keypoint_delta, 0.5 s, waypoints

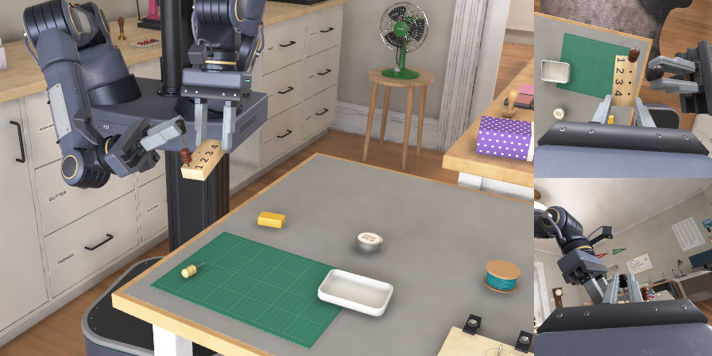R -144 348 970, 80 -50 -34, -25 24 -94, 15. L -83 383 1002, -4 97 -25, -92 6 38, 39. Camera 1376, 1 41 91, 100 -2 0

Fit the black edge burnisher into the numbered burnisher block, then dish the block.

R510501498496504486503497513 L500500500536498485464502515
